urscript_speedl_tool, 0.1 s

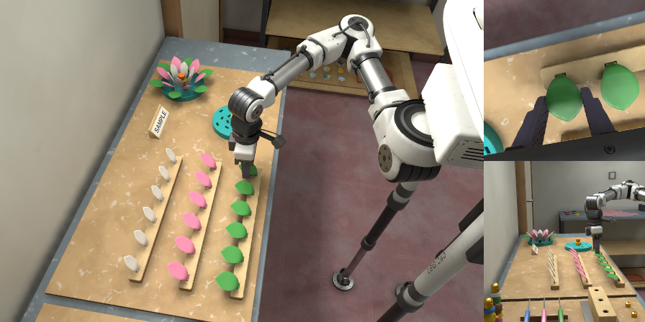R 47 799 641, 7 100 -1, -15 0 -99, 41. Base. Camera 1652, 3 77 64, 100 -4 0

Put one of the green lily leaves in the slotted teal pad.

speedl(in_tool([-0.004, 0.003, -0.088, 0.00, 0.00, 0.00]), a=5)
rq_move(166)
set_base([0.000, 0.000, 0.00])
